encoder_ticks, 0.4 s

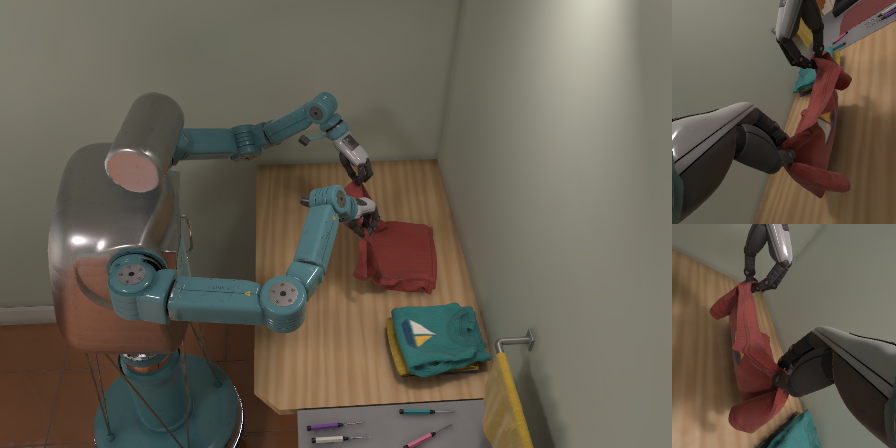R joints 97 17 -80 88 59 -65 34, 602 19 988, 14 -1 -99, 78 61 10, 0, tips 15 42 123, 21 56 125, 4 56 124. L joints 65 31 -23 90 60 -87 -18, 616 216 988, 14 -1 -99, -69 72 -10, 0, tips 15 -42 122, 20 -54 125, 4 -52 123. Torso joints 244. Base. Camera 357 -1167 2220, 10 70 -71, 99 -13 2
3154,2244,1138,3046,2716,1303,2439,0,15,42,123,21,56,125,4,56,124,2786,2398,1784,3077,2726,1056,1839,0,15,-42,122,20,-54,125,4,-52,123,244,0,0,2048

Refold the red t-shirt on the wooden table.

3136,2254,1134,3077,2705,1305,2455,0,17,57,116,20,44,120,5,52,122,2755,2410,1789,3107,2735,1057,1838,0,18,-57,116,20,-40,119,4,-49,122,244,0,0,2048
